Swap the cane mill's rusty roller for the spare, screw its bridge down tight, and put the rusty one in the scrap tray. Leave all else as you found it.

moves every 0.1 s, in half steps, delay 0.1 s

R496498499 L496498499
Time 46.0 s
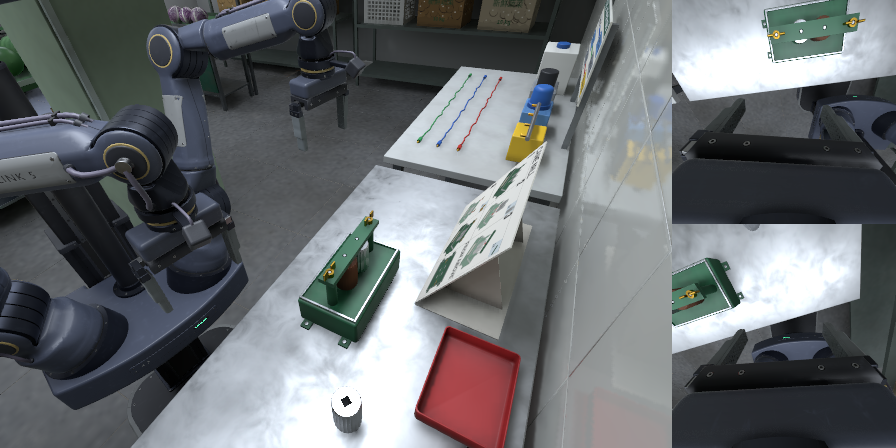C540 R442599337500600500434500425110e364544328 L486584421500600500434500425110e413544443

B499503502
B498512506
B496525512
B493537517
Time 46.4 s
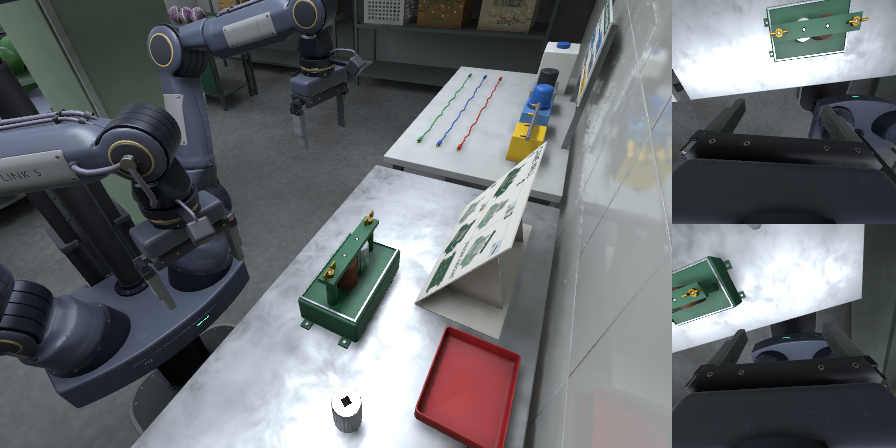C540 R444599340500600500435500424110e366544329 L486584424500600500435500424110e413544445

B490547522
B488556527
B487563531
R501500504 B487565532
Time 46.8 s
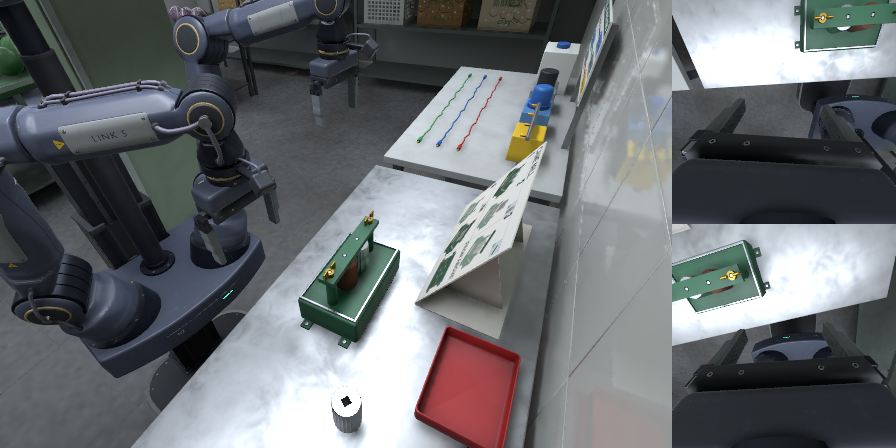C540 R457599364500600500440500420110e378544346 L494584452500600500440500420110e419544465

R499500502 B487565532
B486565531
B487562530
B489553526
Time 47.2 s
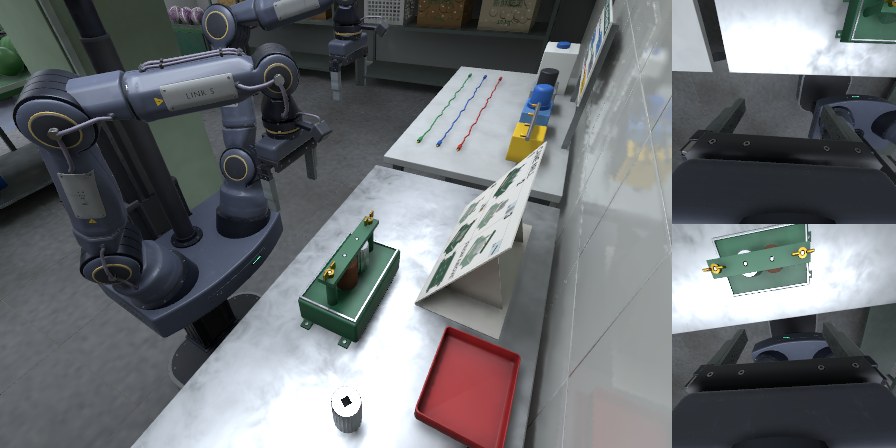C540 R473599398500600500448500415110e396544372 L501584488500600500448500415110e425544494

B491545522
B494533516
B496521510
L497498497 B498510505
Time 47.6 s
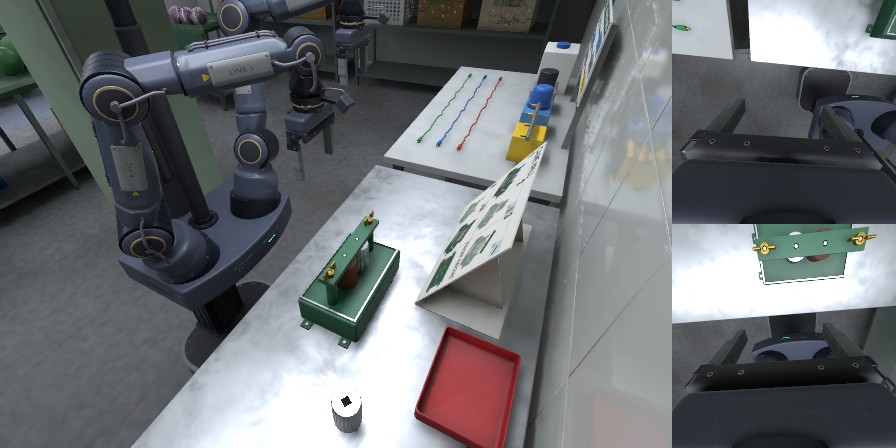C540 R481599419500600500453500412110e406544391 L504584511500600500453500412110e428544515

hold
hold
hold
hold
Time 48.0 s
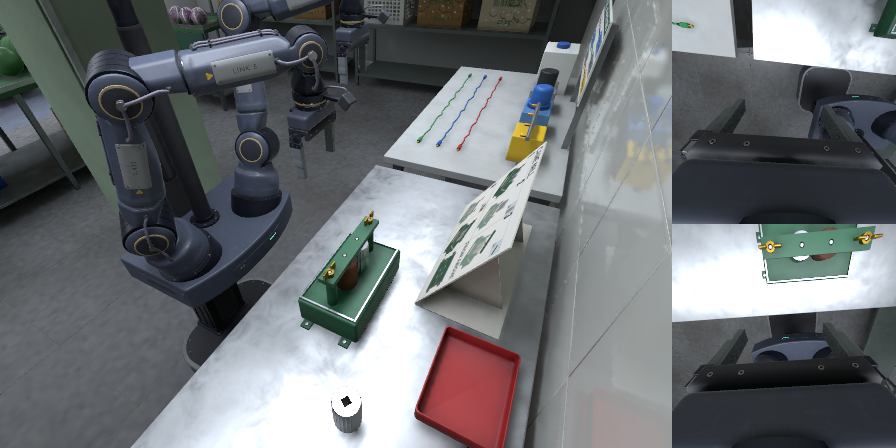C540 R481599420500600500453500412110e407544394 L504584513500600500453500412110e428544518

hold
hold
hold
R497504487 L497508472
R497510472 L498518446
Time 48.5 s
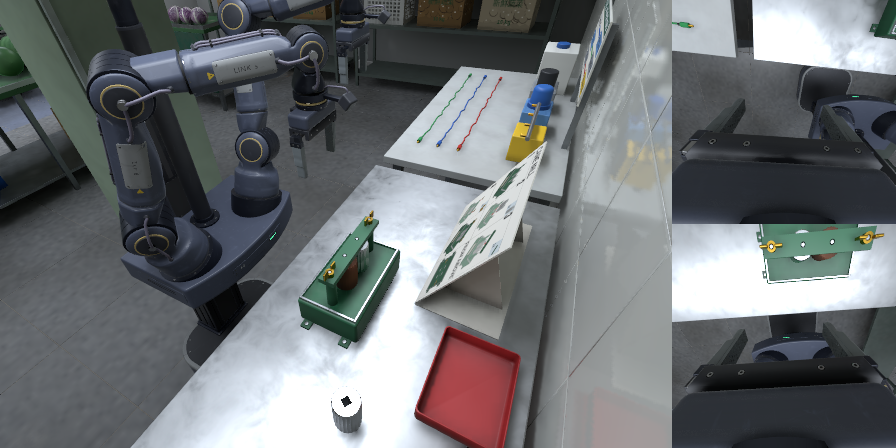C540 R481599421500600500453500412110e408544394 L504584513500600500453500412110e428544517

R499516456 L497528417
R500520446 L497532402
R500524438 L498536392
R499526434 L498538392
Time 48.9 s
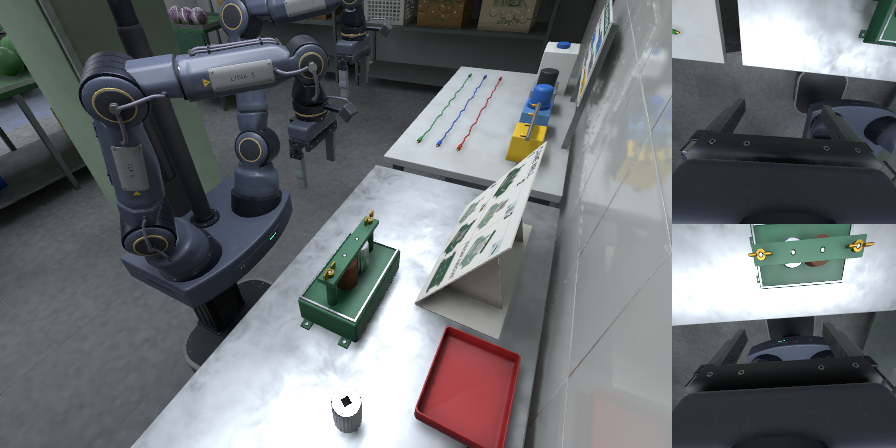C540 R481602413500600500453500412110e406544391 L504590498500600500453500412110e430544518

R499528434 L498538392
R498526435 L499536394
R498526435 L498536390
R498526435500502500460 L498536392498502499460
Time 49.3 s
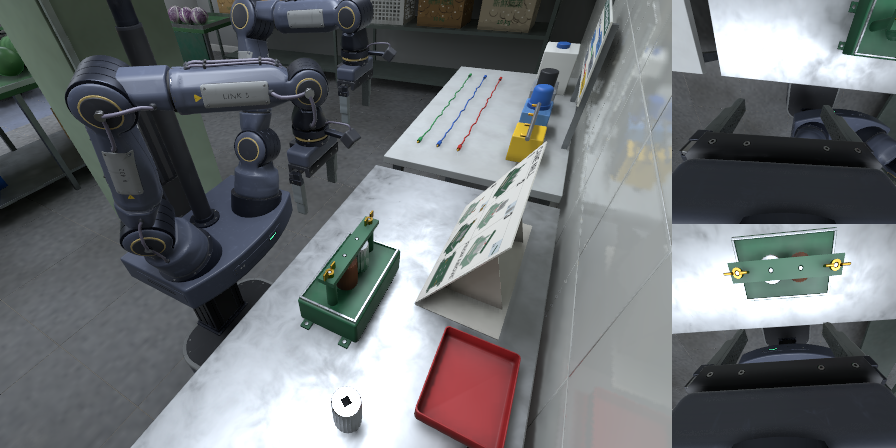C540 R482608400500600500453500412110e405544386 L504598476500600501453500412110e438544517

R498526435500502500460 L497538394498502499460
R498526435500500500460 L499538396498500499460
R501526434 L499538394500500500460
R501526434498500499460 L500536392500500500467
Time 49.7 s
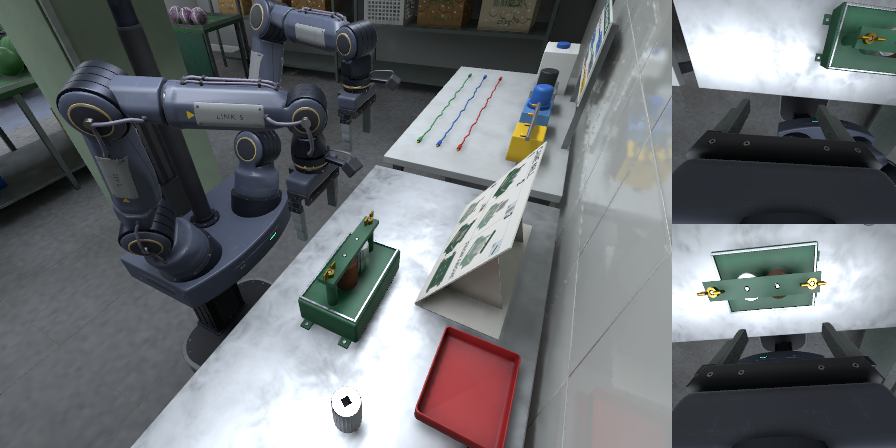C540 R482614386499600500453500412100e405545382 L504606454500600500453500412089e452545511

R500526436498500499470 L500536392
R498526437 L500538392
R499524442 L498538392498502499500
R500522446501502498500 L499536394
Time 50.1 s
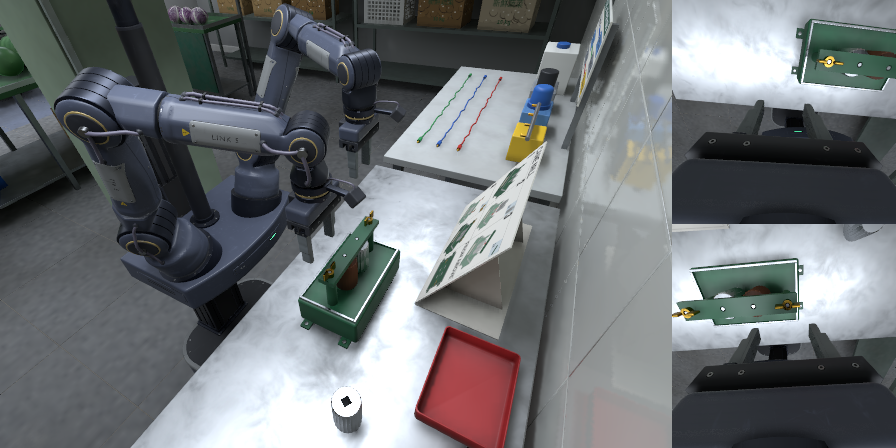C540 R483619373500600500453500412069e406546378 L505614431499600501453500412056e467549498

R500520454 L500534399
R498516460 L500534407499500498500
R499512467 L499530419
R499510473 L498524435
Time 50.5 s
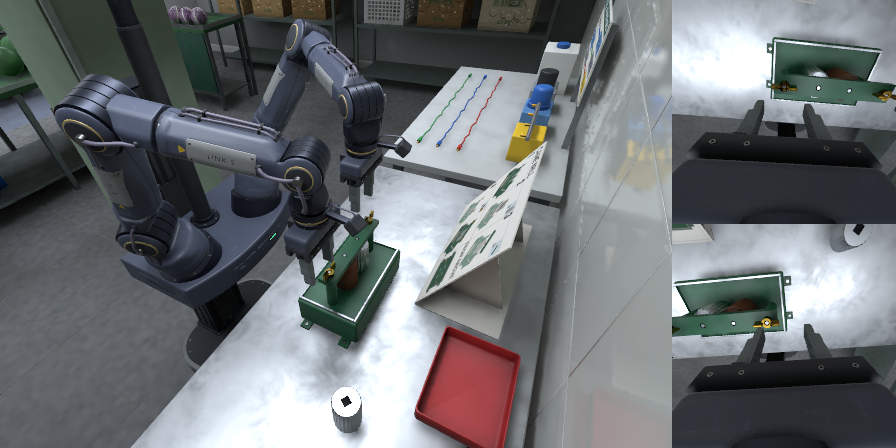C540 R483624362500600500452500412056e407547375 L505622409500600501452500412056e476554481

R499508479 L498516452
R500506485 L499512465
R500502494
L499502496
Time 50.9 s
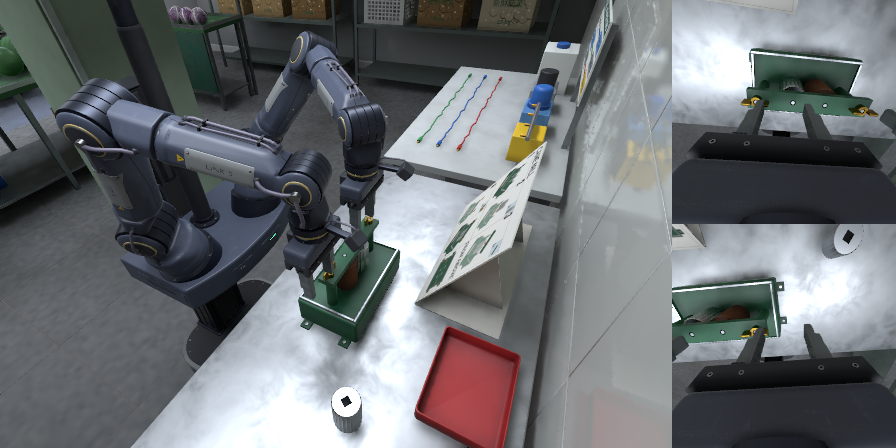C540 R483626357500600500452500412056e408548374 L505626398500600500452500412056e479558472

R498498501 L499498502
hold
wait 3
R497498503 L497496503
hold
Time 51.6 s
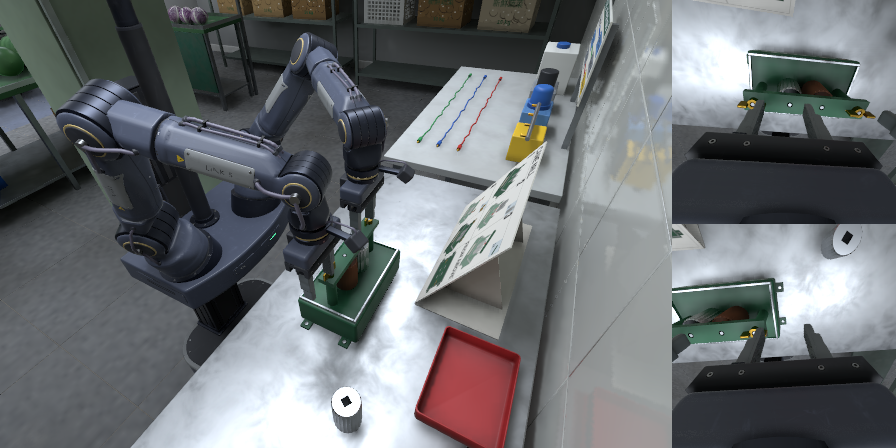C540 R483626357500600500452500412056e408548374 L505626397500600500452500412056e479558471

hold
R499498502
hold
R501500502 L501502502
R518514509 L520516510
R535528517 L537530518e523518506
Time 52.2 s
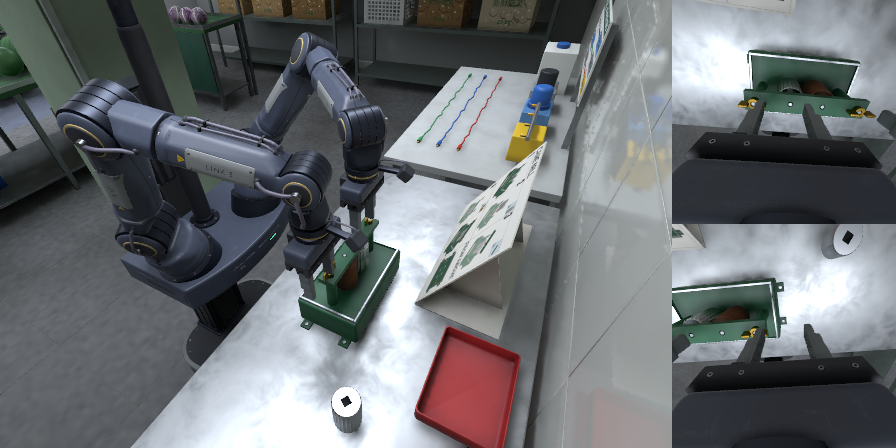C540 R484626357500600500452500412056e409548374 L506626398500600500452500412056e479558471

R527526532 L529528532
R505514543 L503516542
R476502545 L474502545
R456500534500500500500 L455498536
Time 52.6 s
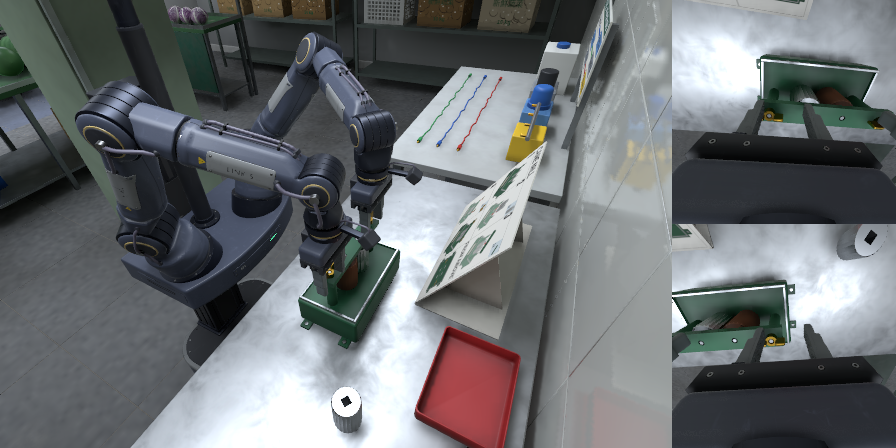C540 R487631364500600500452500412056e413550376 L510631404500600500452500412056e482559475

R446498515 L446498515
R448498492 L450498493
R469498469 L469498469
R491500456 L491500456
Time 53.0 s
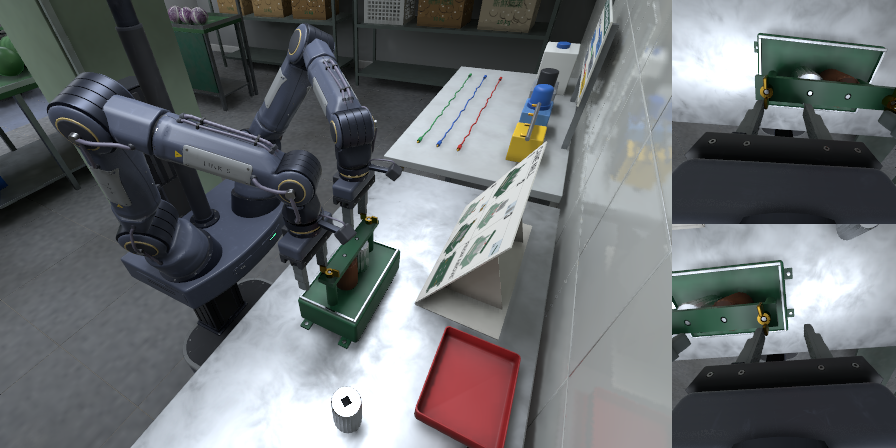C540 R478631366501600500452500412057e405547376 L501631406501600500452500412057e477555480

R518500455 L518498455
R539498463 L539498463
R550498484 L551498487
R549498509 L549500509
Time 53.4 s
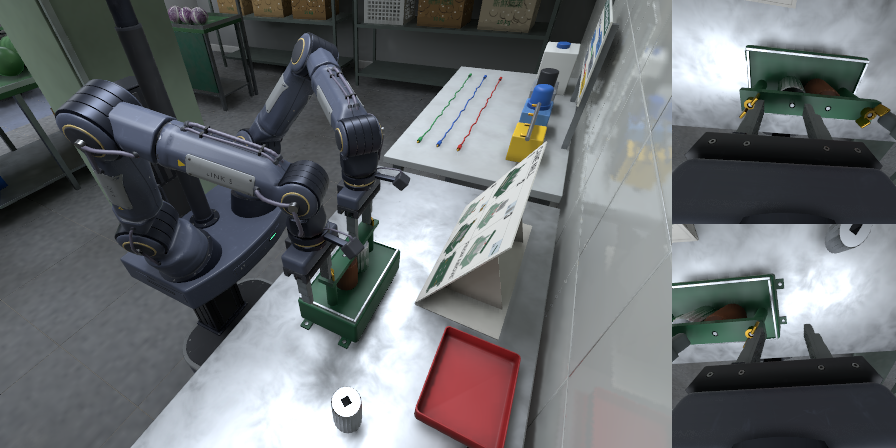C540 R483631358500600500452500412056e408549374 L505631398500600500452500412056e480559472

R529498532 L531498533
R505496545 L507498545
R479498548 L479498548
R460498541 L459498539
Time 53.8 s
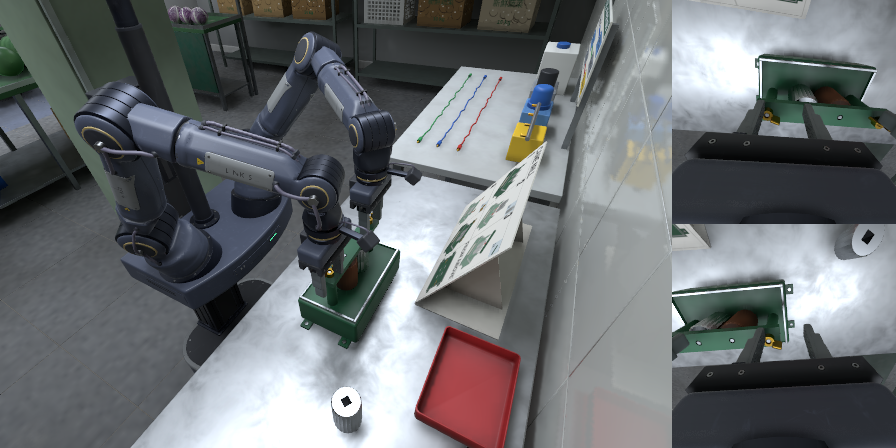C540 R487631363500600500452500412055e413550375 L510631404500600500452500412055e481559475

R446498523 L445498519
R447496496 L448496494
R469498469 L469498469e506508477
R491500454 L493500457
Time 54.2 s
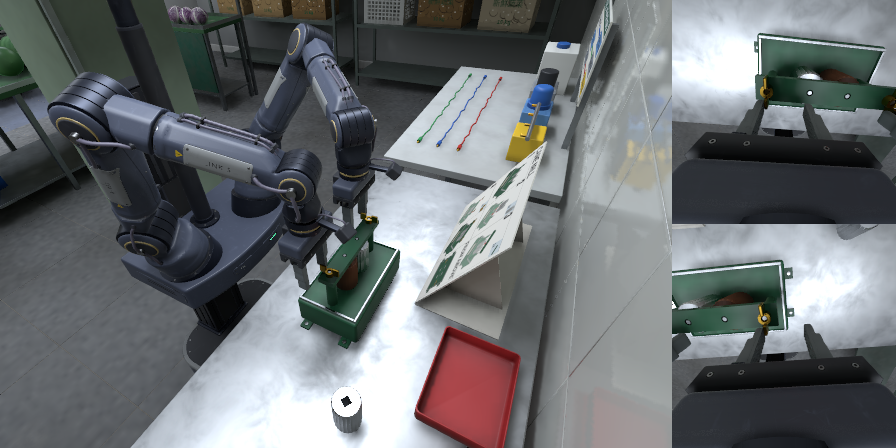C540 R478631366501600500452500412057e405547376 L501631406501600500452500412057e477555480

R521500454 L520500456
R539500463 L539498463
R549498486 L550498484
R547498508 L547500508
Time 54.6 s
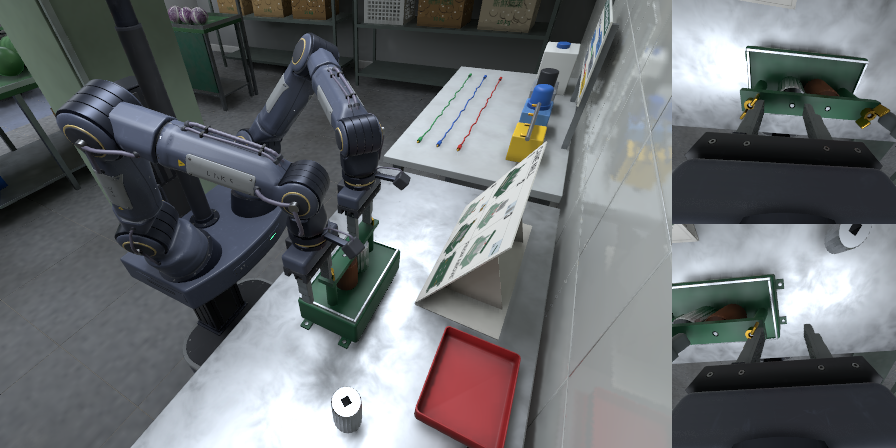C540 R483631358500600501452500412056e409549374 L505631398500600500452500412056e480559472

R528498534 L528498534
R504498547 L504498547
R478498550 L479498548
R459496539 L459498539
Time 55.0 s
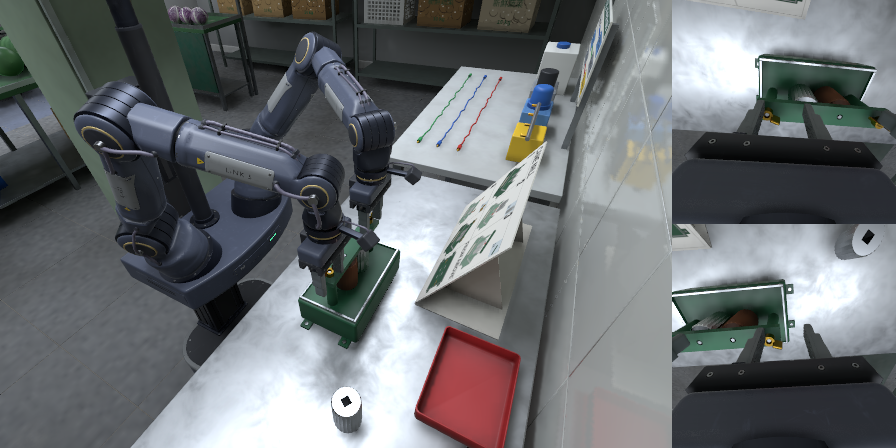C540 R487631363500600500452500412055e413550375 L509631404500600500452500412055e481559475

R445496521 L447498519
R447498496 L447496496
R468500471 L466498470
R493500455 L491500456
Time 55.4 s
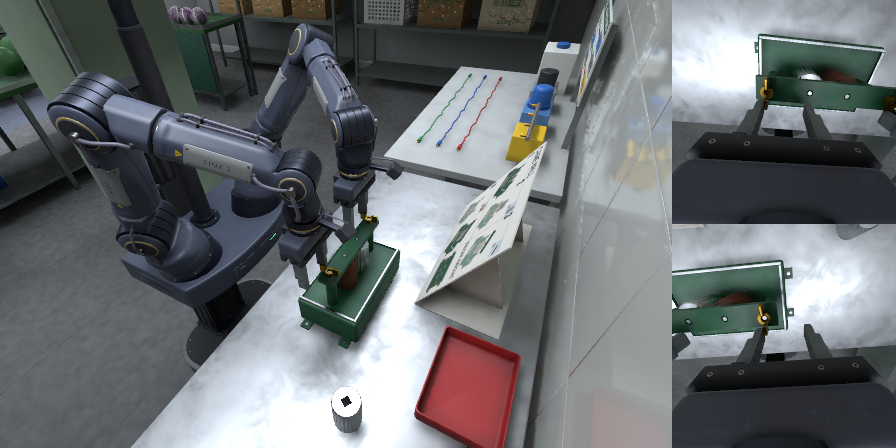C540 R478630366501600500452500412057e405547376 L501631406501600500452500412057e477555480

R519498453 L519500453
R539498463 L538498465
R549498486 L549498486
R547500508 L549498509
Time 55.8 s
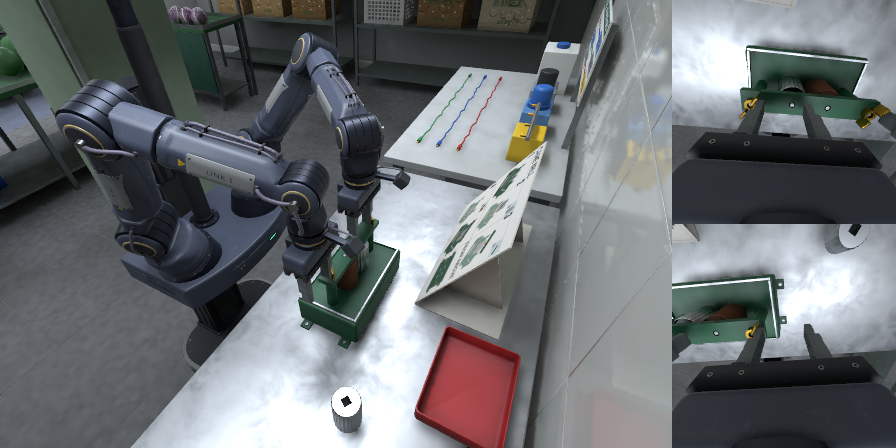C540 R483630358500600501452500412056e409549374 L505630398500600500452500412056e480559472

R526498534 L529498532
R504496547 L505498545
R479496548 L479498546
R459496539 L460498541e486482538
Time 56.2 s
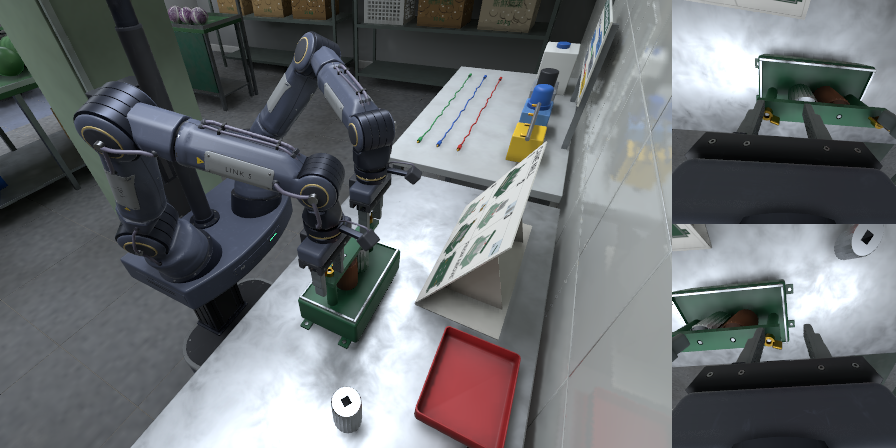C540 R487630363500600500452500412055e413550375 L509631404500600500452500412055e481559475

R447498521 L445498519
R447498496 L448498494
R466498470 L467498468
R493498457 L493500457
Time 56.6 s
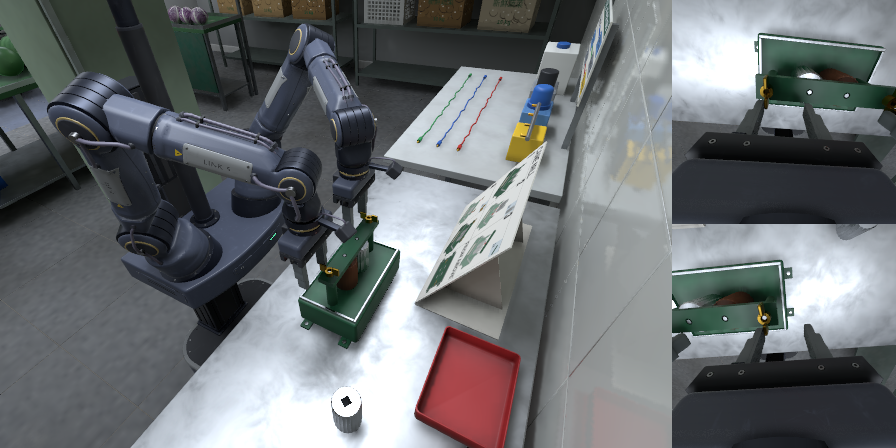C540 R478630366501600500452500412056e405547376 L501630406501600500452500412057e478556480

R519500453 L519498453
R539500463 L539498463
R550500484 L550498484
R550500507 L549500509
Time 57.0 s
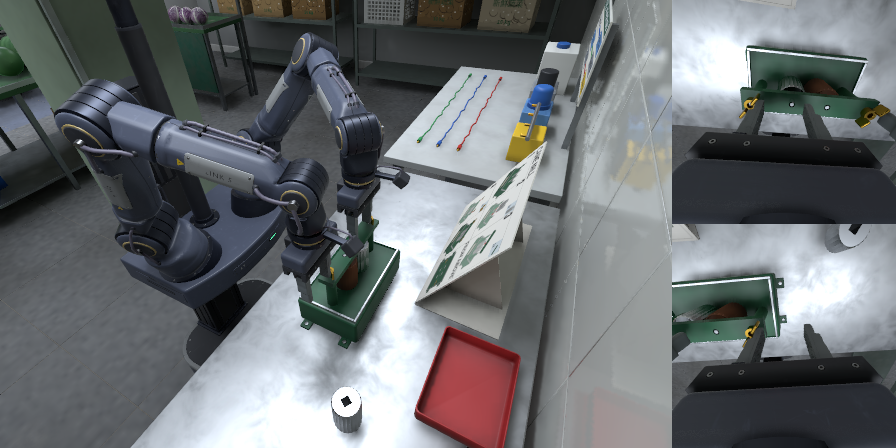C540 R483630358500600501452501412056e408548374 L505630398500600500452500412056e480559472

R529498532 L530498535
R509496546 L509498546
R506500549 L506500547
R510504542 L508504539
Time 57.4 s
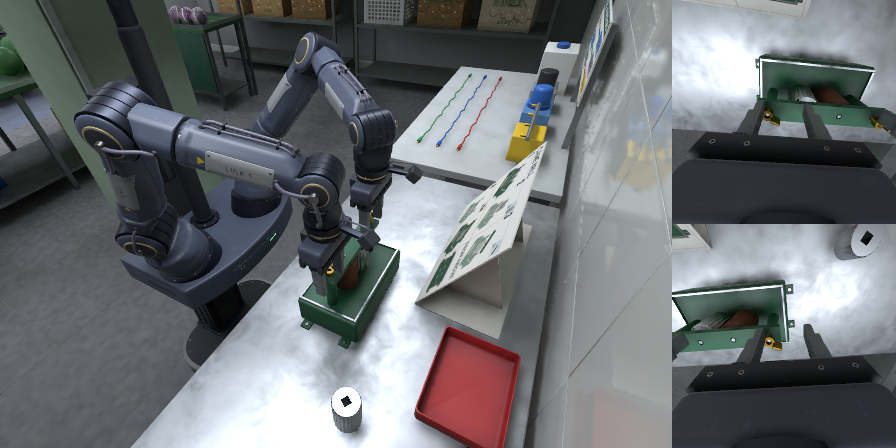C540 R488630363500600500452500412055e413550375 L510630404500600500452500412055e481559475

R500510533 L498510531
R484510523 L484510523
R482506514 L481506516
hold
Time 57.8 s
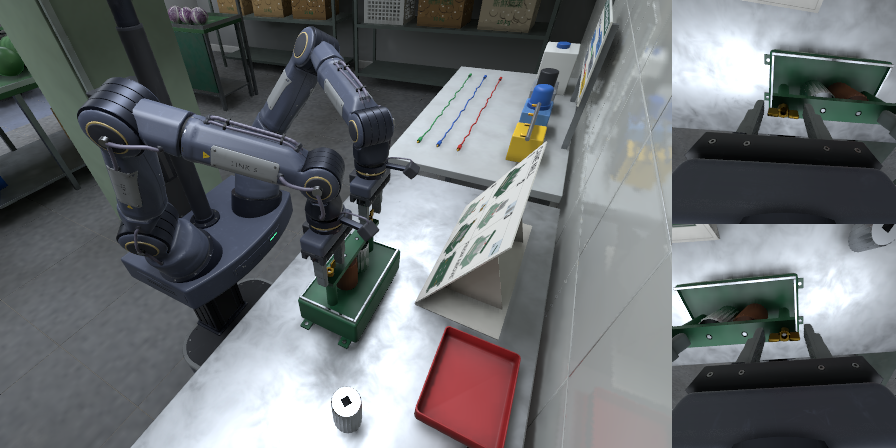C540 R487632370500600500452500412056e413549377 L509632410500600500452500412056e480557480

hold
R498498499500500500477 L500500500502500501477
hold
L498498501500500500500
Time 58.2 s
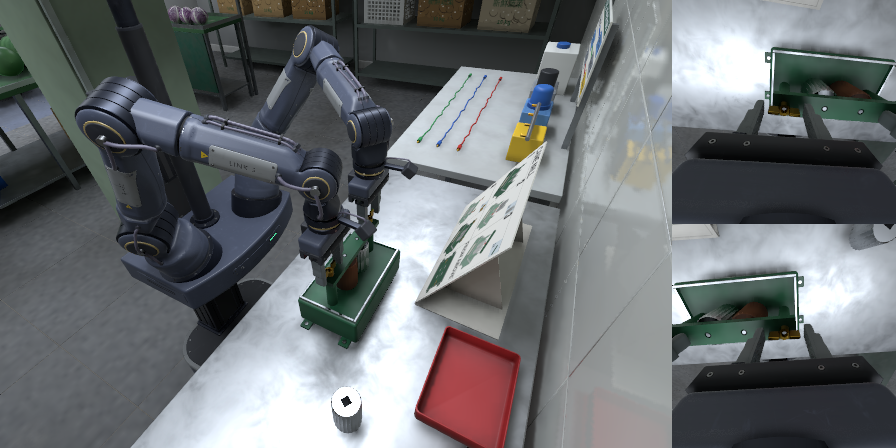C540 R487632370500600500452500412056e413549377 L509632410500600501452501412056e480557481

hold
hold
hold
R498498501500494500490 L498498501500494500490
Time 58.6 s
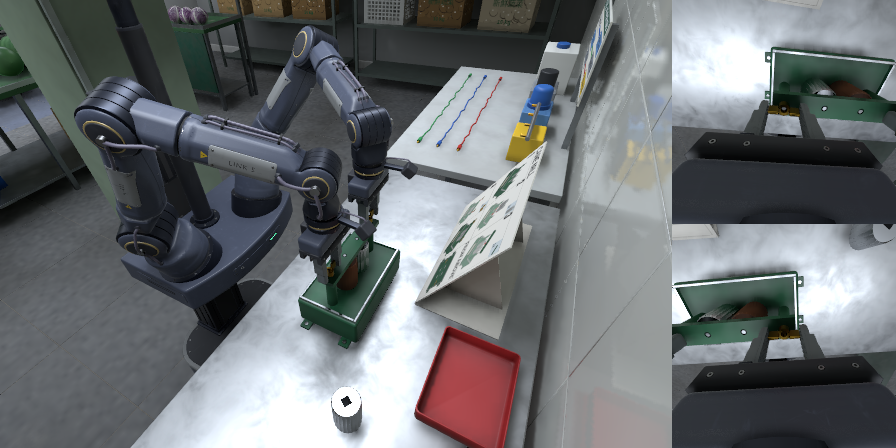C540 R487632370500600500452500412043e413549377 L509632410500600500452500412043e480557481

R498498501500458500500 L498498501500458500490
R498498501500420500500 L498498501500420500500
R498500499500400500500 L498498499500400500500e490492491
R498498499500404500500 L500498500500404500500
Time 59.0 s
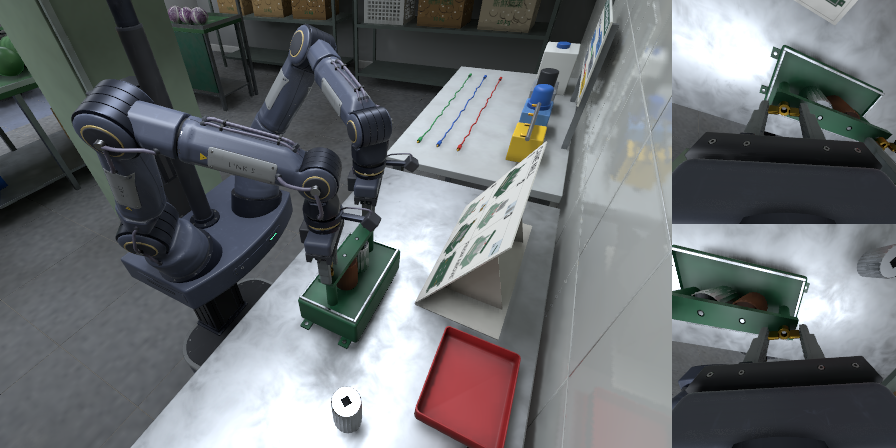C540 R487632370500600500488500401043e412549376 L509632410500600500488500401043e478556480

R498496501500438500500 L499496502500438500500
R498494501500476500500 L498494501
R498494501 L498494501499496498500
hold
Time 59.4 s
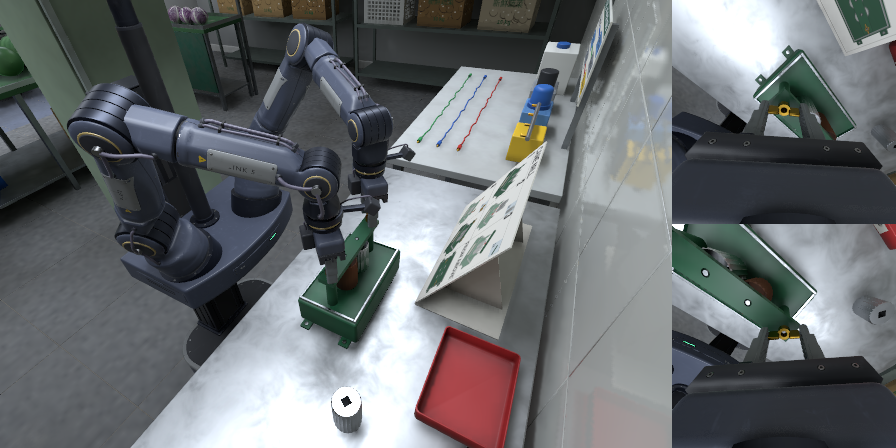C540 R487632370500600500525500403043e412550373 L509632410500600500524500403043e477555479

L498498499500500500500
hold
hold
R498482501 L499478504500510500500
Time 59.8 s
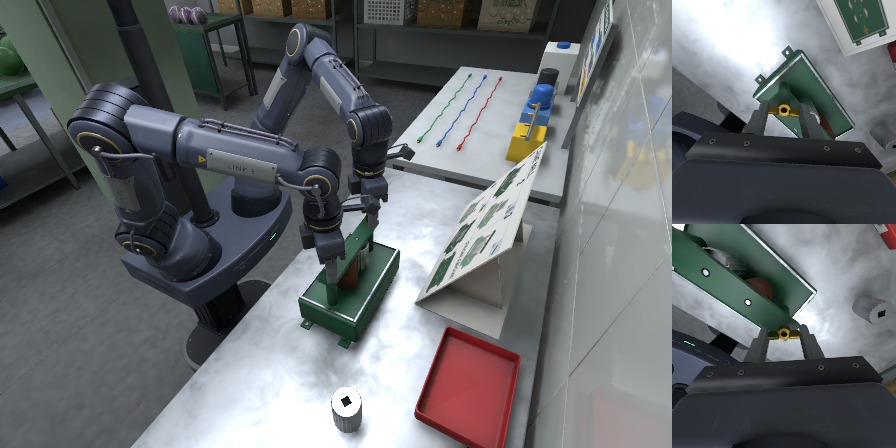C540 R487632370500600500525500403043e412550373 L509632410500600500525500403043e476555479

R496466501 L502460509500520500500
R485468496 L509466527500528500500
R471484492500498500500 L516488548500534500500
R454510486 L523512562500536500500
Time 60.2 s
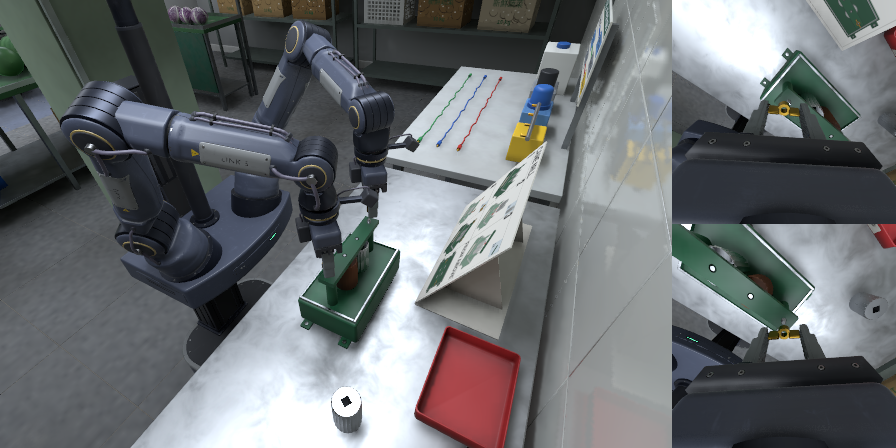C540 R485627369500600500525500403044e410549373 L511626414500600500510500400044e476554481

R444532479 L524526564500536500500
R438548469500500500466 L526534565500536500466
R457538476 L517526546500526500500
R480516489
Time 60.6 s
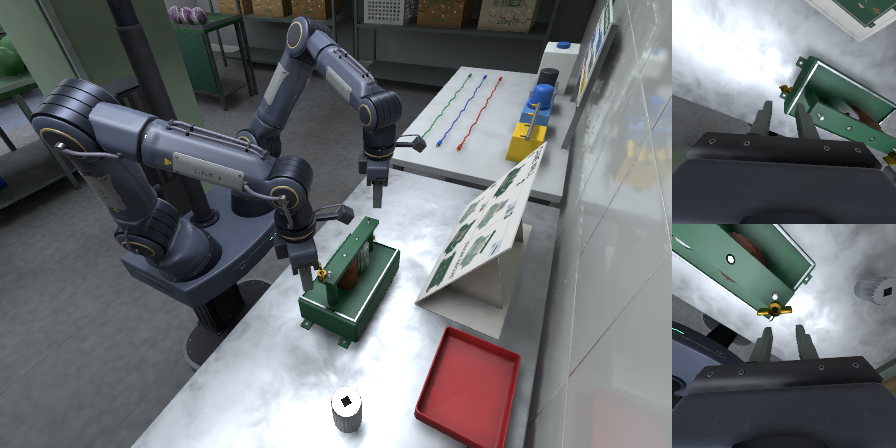C540 R474634364500600500526500403033e402547371 L516632426500600500484500401033e476553490

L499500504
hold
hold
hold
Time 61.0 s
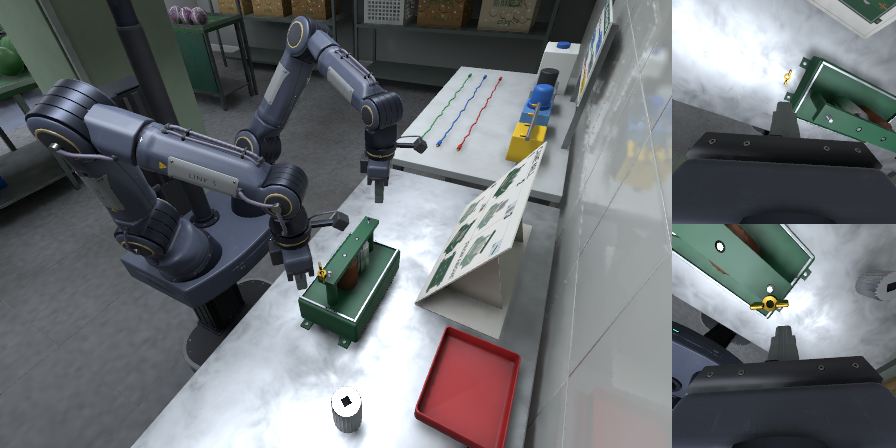C540 R473635363500600500526500403000e400547371 L516632428500600500482500402000e476553492

hold
R498498501500500500540 L498498501500500500540
R498498501500500500540 L498498501500500500540
R498500501500500500540 L498498501500500500540
R498500499500500500540 L498500499500500500540
R498500499500500500540 L498500499500500500540
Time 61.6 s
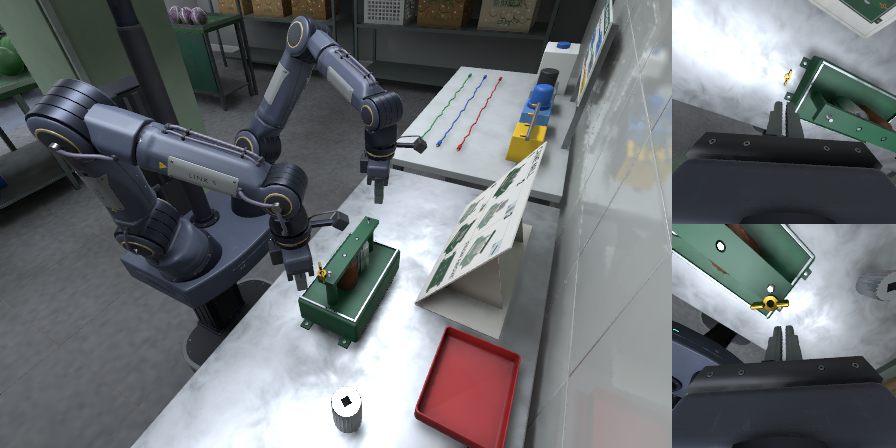C540 R473635363500600500526500403012e400547371 L516632428500600500482500402012e476553492

R500498500500500500540 L498498499500500500540
R499498502500500500531 L499498502500500500531
hold
hold
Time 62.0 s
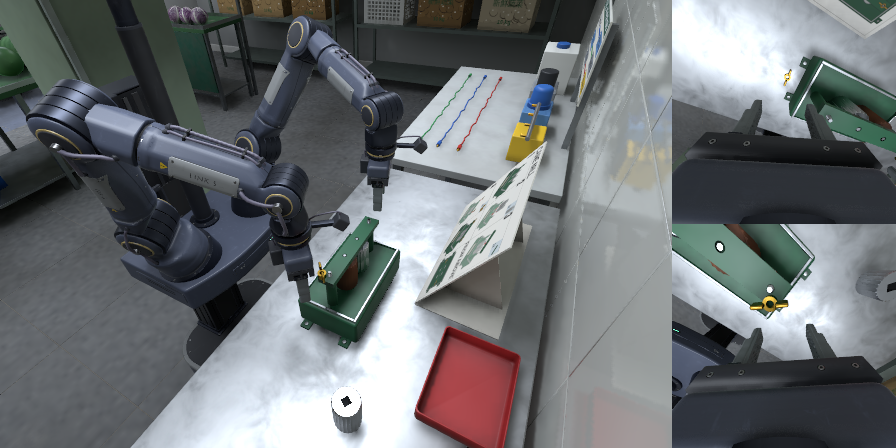C540 R473635363500600500526501403064e401547371 L516632428500600500482500402065e476553491

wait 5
R496498499 L496498499
hold
hold
hold
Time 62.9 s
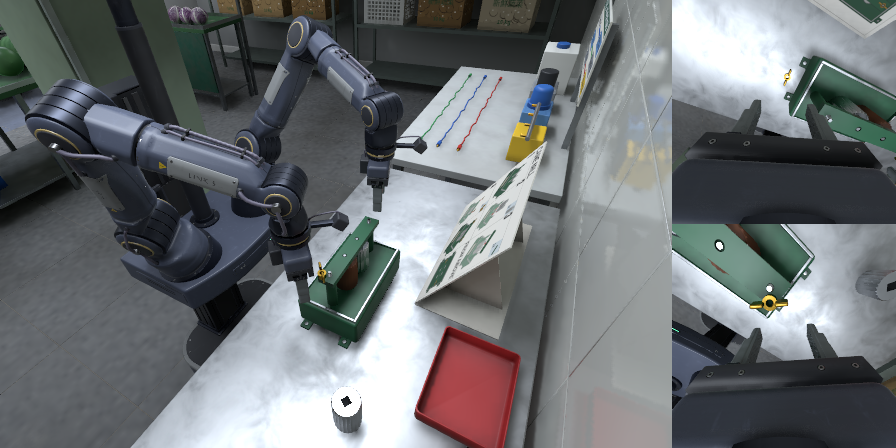C540 R473634363500600500526501403064e400547371 L516632427500600500482500402065e476553491

R513494512
R529490522
R537490524
R534494521
R529500516499500498500
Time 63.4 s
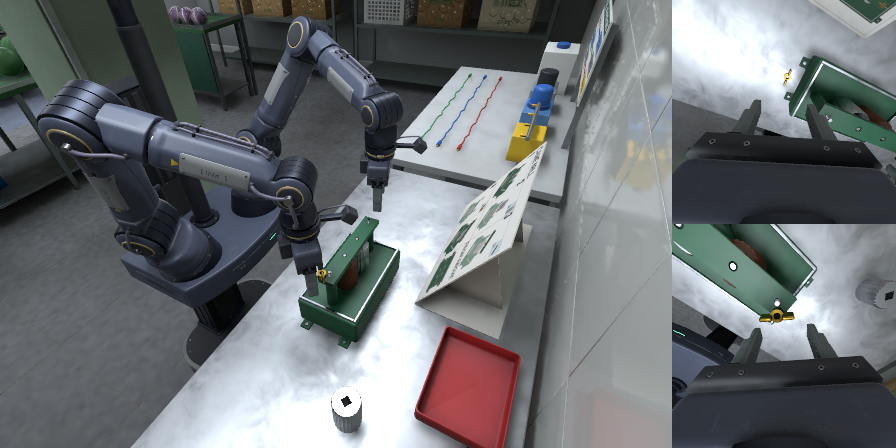C540 R478633366500600500526500403064e404548372 L516632427500600500482500402065e476553491

R524504512
R513502507
hold
hold
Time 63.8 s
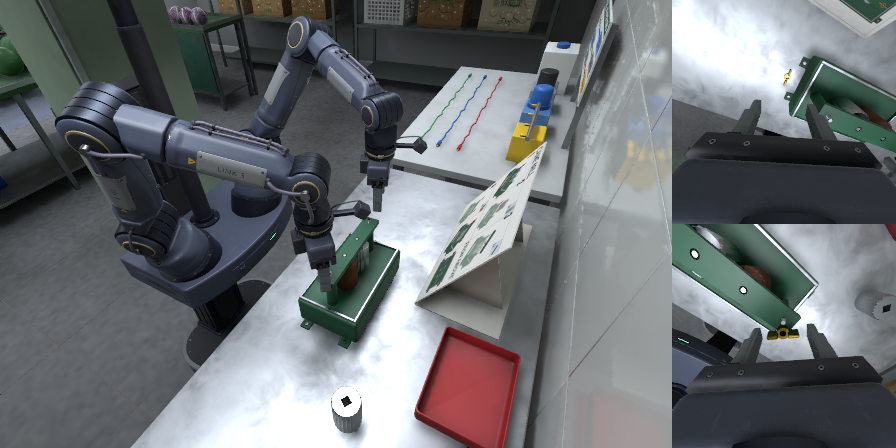C540 R483634369500600500526500403064e409549372 L516632427500600500482500402065e476553491

R498500499500500500469
hold
hold
hold
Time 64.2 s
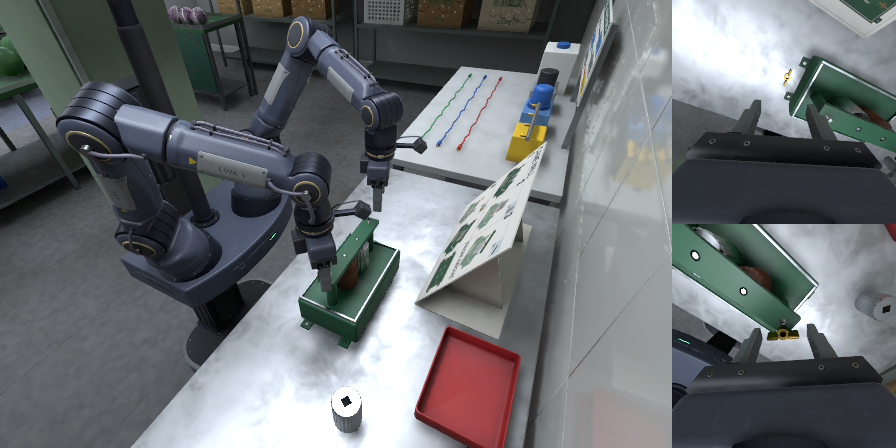C540 R483634369500600500526500403059e409549372 L516632427500600500482500402065e476553491

hold
hold
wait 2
R496478501
R492464498
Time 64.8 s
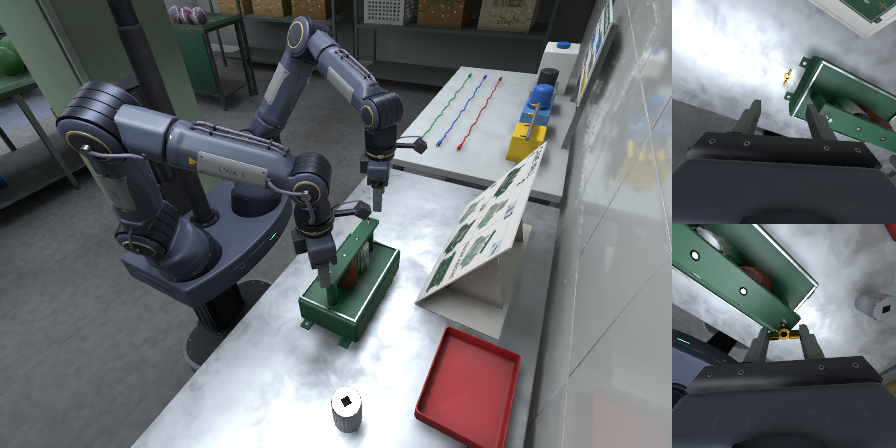C540 R483634369500600500526500403043e409549372 L516632427500600500482500402065e476553491

R479474492
R462502486
R444536477
R438560469500498500500
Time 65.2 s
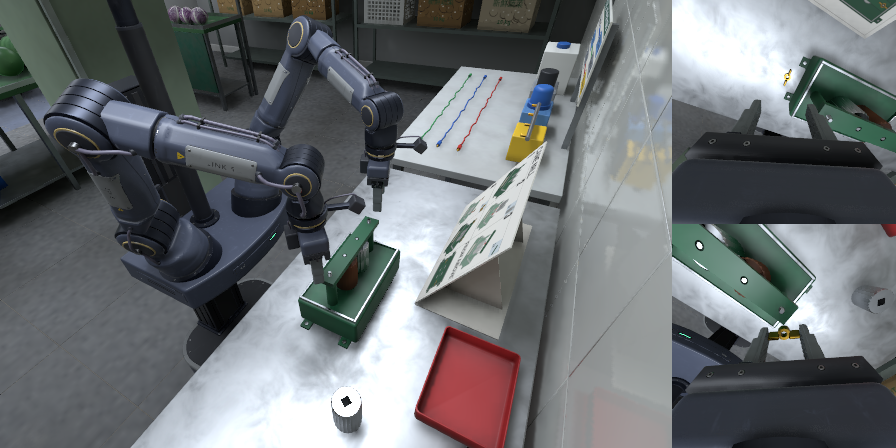C540 R479630367500600500526500403043e404547372 L516632427500600500482500402065e476553491

R443576458
R456580449
R475580439
R492578436
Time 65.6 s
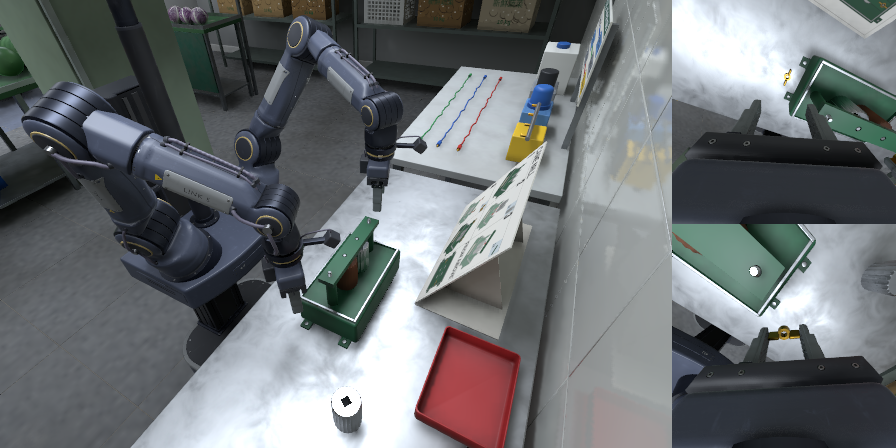C540 R468645359500600500527500404043e400548369 L516632427500600500482500402065e476553491

R500580436500498500500
R504580447
R503576464
R501566480
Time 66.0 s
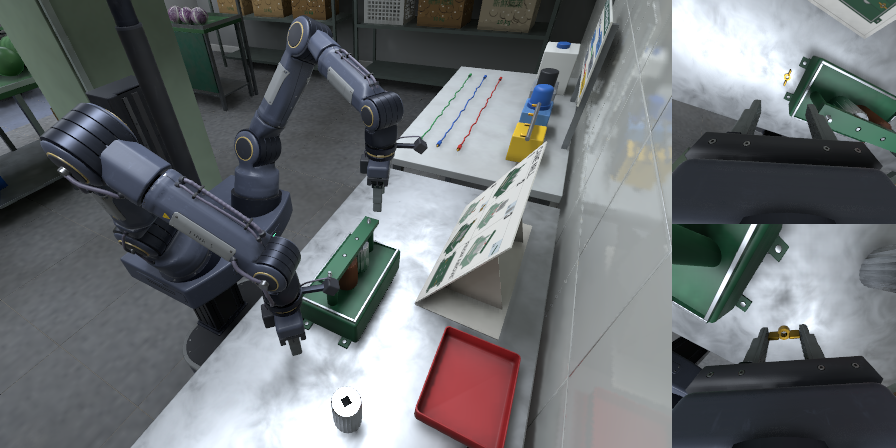C540 R468661346500600501528501404043e409554362 L516632427500600500482500402065e476553491

R500548492
R499534498498500499517
R498516499
R498506501
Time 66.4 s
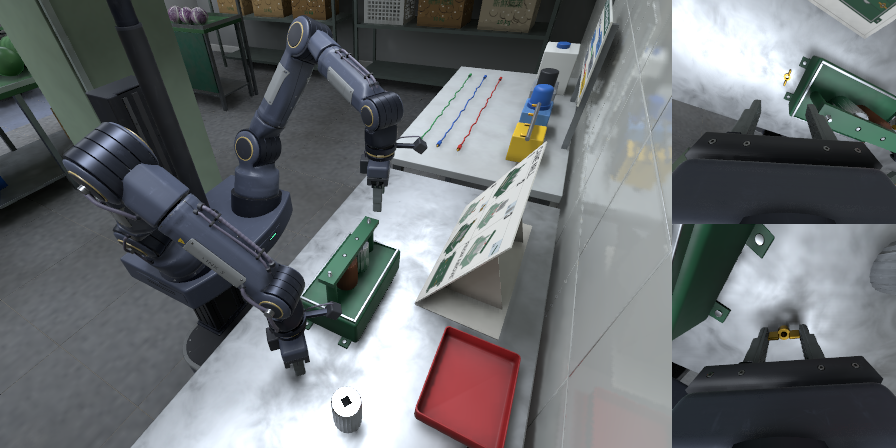C540 R468673343500600500528500404043e415558359 L516632427500600500482500402065e476553491

hold
hold
hold
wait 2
R499490502500500500516 L498480501
